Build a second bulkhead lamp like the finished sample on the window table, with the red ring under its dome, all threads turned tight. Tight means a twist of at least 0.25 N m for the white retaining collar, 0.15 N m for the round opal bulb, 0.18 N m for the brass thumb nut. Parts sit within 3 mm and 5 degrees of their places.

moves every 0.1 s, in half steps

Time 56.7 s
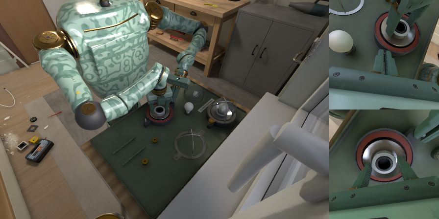C548 R496651383500600500593500538061e445598331 L512650397470570435409500542005e554602500

R499500503500394500500
R498500501500412500500
R500498500500434500500
R498498501500464500500
hold
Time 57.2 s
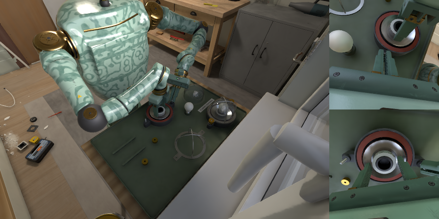C548 R496651383500600500544500590061e444603332 L512650397470570435409500542005e554602500

R500500500
hold
R501500502500500500487
hold
R498498501500506500500
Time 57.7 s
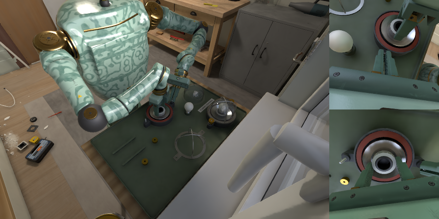C548 R496651383500600500544500590053e444603332 L512650397470570435409500542005e554602500

R498498501499526498500
R498498501499550498500e501492497
R499498503500578500492
R499498503500600500500
R499498503500608500500
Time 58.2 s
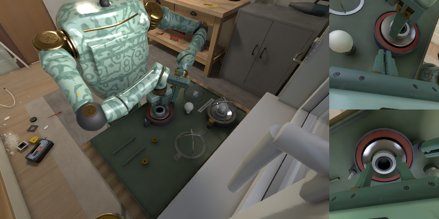C548 R496651383500600500586500551053e445599331 L512650397470570435409500542005e554602500

R499498503500610500500e506476493
R499498503502612499500
R499498503502610499500
R499498503500610500500
R501498502500610500500e506476499
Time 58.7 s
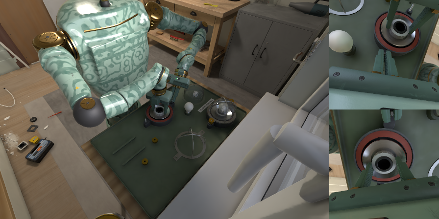C548 R496652383500600500586500449053e446591329 L512650397470570435409500542005e554602500

R501498502500610500500
R501498502500612500500
R501498502500610500500
R503498501499612498500e507474501
R503498501499612498500
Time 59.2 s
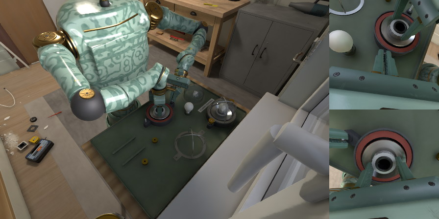C548 R495652383500600500498500400053e448584329 L512650397470570435409500542005e554602500

R503498501500610500500
R503498501500610500500
R502498499499610498500e506476504
R502498499497610499500
R502498499498606501500
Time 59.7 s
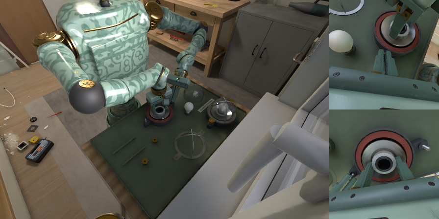C548 R496652383500600500412500453053e450576330 L512650397470570435409500542005e554602500

R500498500500590500500
R500498500500566500500
R500498500500536500500
hold
hold
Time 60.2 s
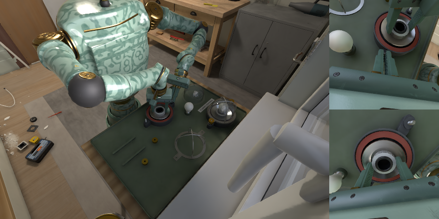C548 R496652383500600500400500503053e451572331 L512650397470570435409500542005e554602500

R500498500500500500510
R500498500500496500508
R500498500500474500500
R498500501500448500500e496520495
R497500499500422500500
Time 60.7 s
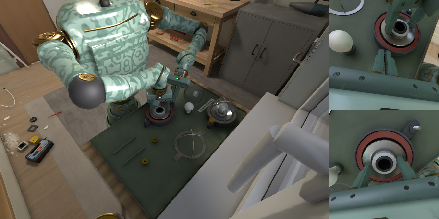C548 R496652383500600500402500482061e450574331 L512650397470570435409500542005e555602500

R498500501500400500500
R499500503500392500500
R500500500500392500500
R500498500500390500500e492532497
R498500501500390500500
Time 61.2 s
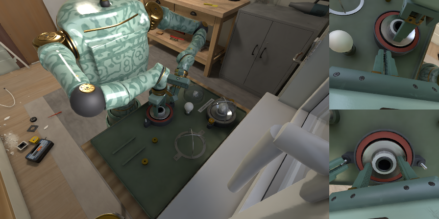C548 R496652383500600501463500407061e448582330 L512650397470570435409500542005e554602500

R498500501499390498500
R500500500499390498500
R500498500500390500500e494530501
R498500501500390500500
R498500501500390500500
